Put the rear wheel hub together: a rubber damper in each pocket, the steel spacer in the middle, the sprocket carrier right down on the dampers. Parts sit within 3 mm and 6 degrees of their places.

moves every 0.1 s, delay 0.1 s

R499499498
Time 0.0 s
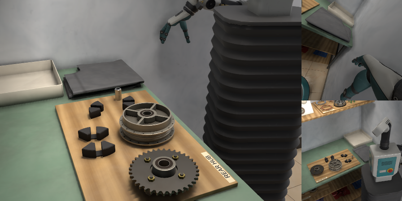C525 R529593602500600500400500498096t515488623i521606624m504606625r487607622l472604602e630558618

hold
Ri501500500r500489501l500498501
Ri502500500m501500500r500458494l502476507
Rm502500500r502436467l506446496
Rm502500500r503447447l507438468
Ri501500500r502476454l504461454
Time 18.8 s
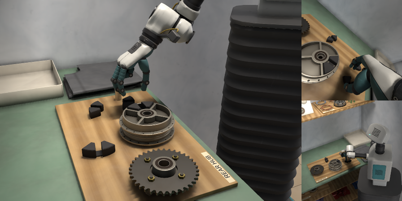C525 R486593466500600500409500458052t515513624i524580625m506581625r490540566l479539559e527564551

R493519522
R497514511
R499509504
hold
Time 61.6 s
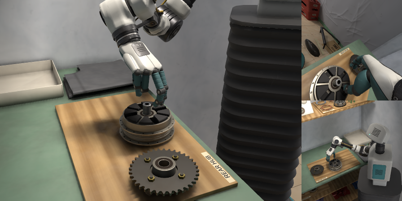C525 R499581426500600497562498421062t515508624i524585625m507585625r490541561l478540556e515555513

R512509447501521500500r500500502
R512513448501520501500
R512516449501520501500r500500502l501500501
R511518453500518501500r500500502
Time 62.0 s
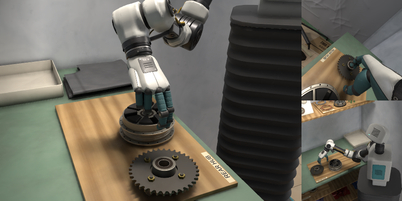C525 R503585405501600499538499407064t515507624i524586625m506586625r490540563l478540558e529556493

R509518459500516500500r500500502l500500501
R507517470500512501500r500500502l500499501
R504515481500509501500
R503511492
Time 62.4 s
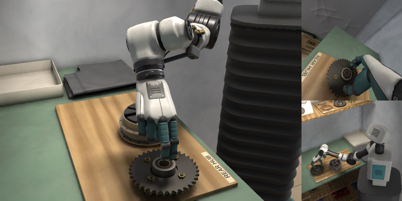C525 R507592388501600501517501402064t515507624i524586625m506586625r490540565l478540559e539552480

R501506498
R501501500
hold
hold
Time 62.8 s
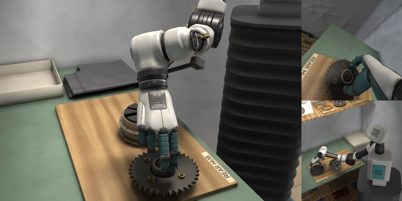C525 R507596386500600500513500401064t515507624i524586625m506586625r490540566l479539559e541551478

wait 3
R501498502
hold
hold
R502498501
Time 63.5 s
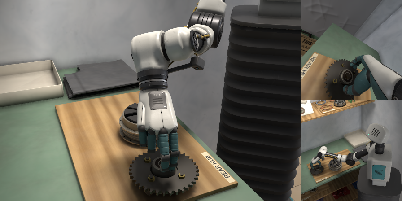C525 R507596386500600500514500401064t515507624i524586625m506586625r490540566l479539559e541551479

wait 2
R501504501t500506500i500494500m500495500
R502509501500501500500
R502512501i500494500m500495500
R502509500t500505500i500495500m500495500
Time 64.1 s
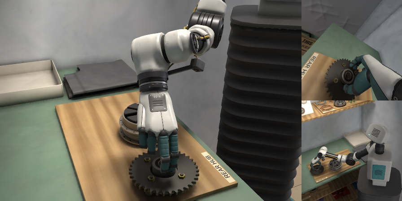C525 R507598386500600501513500401056t515511624i524582625m506583625r490540566l479539559e541551479

R501506501t500504500i500495500m500495500
R501503500t500504500i500495500m500495500
Rt500504500i500495500m500495500
Rt500504500i500501500m500501500
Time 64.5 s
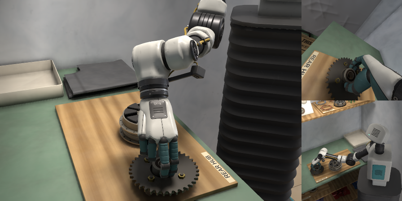C525 R507601386500600500513500401046t515516624i524576625m506578625r490540566l479539559e541551479

Rt501511499i499496500m500496499r500500499l500500499
Rt502523495i499490498m500490497r500500497l501500497
Rt503532491i498483496m500484495
Rr500500497
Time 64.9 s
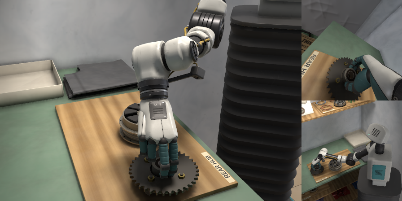C525 R507601386500600500513500401042t515519624i524575625m506577625r490540564l479539558e541551479

Rt503532491i498482496m499482495r500500497l501501497
R501497501
R501496501r500500497
R501493501m500483495r500500497l500500498
R501487501
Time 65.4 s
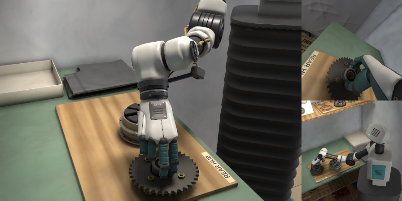C525 R507601386500600501513500401041t515519624i524574625m505576625r491540561l480540554e541551479

R501479502t502532490i498483496r499501497l500500498
R500469506498502501500
R499463513499504501500
R498460521500506500500r500501499l500501499
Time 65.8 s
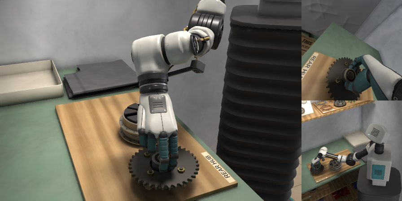C525 R507596387500600500512500401041t515518624i524574625m506575625r490541558l479540552e541553480

R496462527500508500500
R495467532500509500500
R494473536500510500500r500501499l500501499
R494475538500511500500
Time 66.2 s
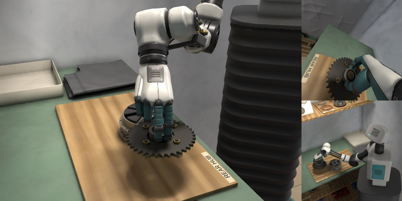C525 R505584397500600500502500400041t515518624i524574625m506575625r490542557l479541551e540558488

R493478541500512500500
R494480542500513500500
R493483544500513500500
R493487544500513500500
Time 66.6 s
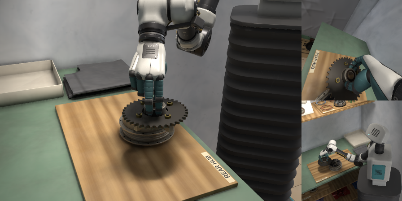C525 R502577412500600500486500401041t515518624i524574625m506575625r490542556l478542551e536563500

R492491544500513500500
R494496540500512500500
R495501536500510500500
R497506526500507500500
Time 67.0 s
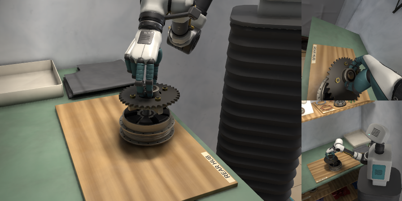C525 R499575429500600500469500405041t515518624i524574625m506575625r490542556l478542551e529566518

R499510516500505500500
R500509507
R501506503
R501501500
